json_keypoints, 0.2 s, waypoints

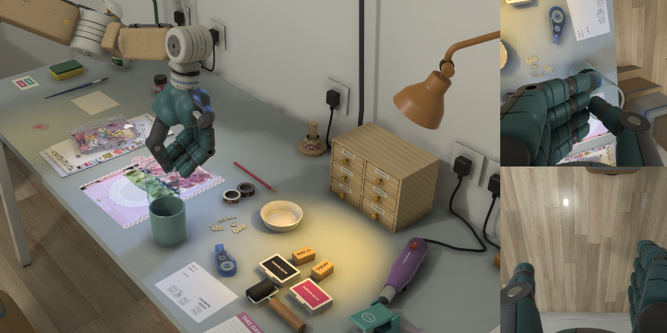R 662 -241 967, 0 0 -100, 0 100 0, 156, tips 0 -96 181, 43 93 184, 14 93 184, -14 93 184, -43 93 184. L 508 519 955, -4 -17 -98, -17 -97 18, 0, tips 0 19 182, 43 -1 177, 14 -1 177, -14 -1 177, -43 -1 177. Camera 1581 -111 1765, -66 51 -56, 62 79 -1
{"right": {"points": [662.1, -240.4, 1087.0, 661.9, -329.0, 967.3, 661.7, -152.6, 966.7], "thumb": [0.0, -95.8, 180.6], "index": [42.7, 92.8, 183.7], "middle": [14.2, 92.8, 183.7], "ring": [-14.2, 92.8, 183.7], "little": [-42.7, 92.8, 183.7]}, "left": {"points": [512.5, 539.2, 1073.6, 506.6, 508.9, 957.2, 509.9, 528.3, 953.7], "thumb": [0.0, 19.1, 182.3], "index": [42.7, -0.8, 177.0], "middle": [14.2, -0.9, 177.0], "ring": [-14.2, -0.9, 177.0], "little": [-42.7, -0.8, 177.0]}}

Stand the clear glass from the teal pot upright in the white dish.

{"right": {"points": [661.9, -240.7, 1086.8, 661.8, -329.2, 967.0, 661.6, -152.8, 966.6]}, "left": {"points": [513.5, 554.2, 1073.3, 512.5, 522.7, 957.1, 513.2, 542.3, 953.5], "thumb": [0.0, 3.4, 176.3], "index": [42.7, 4.8, 174.0], "middle": [14.2, 4.7, 174.0], "ring": [-14.2, 4.7, 174.0], "little": [-42.7, 4.8, 174.0]}}
